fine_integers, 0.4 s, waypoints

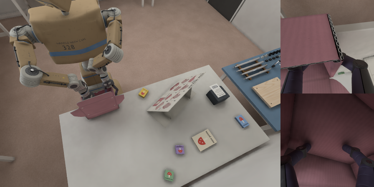R 402 -39 19, 36 20 -91, -47 88 1, 67, tips 0 -43 146, 0 41 147. L 369 112 40, 59 12 -80, -3 99 12, 17, tips 0 16 145, 0 -17 145. Base. Camera 918 99 1023, -44 20 -88, 37 93 2
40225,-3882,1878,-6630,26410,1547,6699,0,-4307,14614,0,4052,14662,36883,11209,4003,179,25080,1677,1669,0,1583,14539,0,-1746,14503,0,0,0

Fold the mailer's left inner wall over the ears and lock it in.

39954,-3769,805,-6591,26454,1464,6418,0,-3168,14511,0,4931,14871,36919,11367,3900,-243,25173,166,0,0,-1176,12983,0,1729,12611,-26,13,1
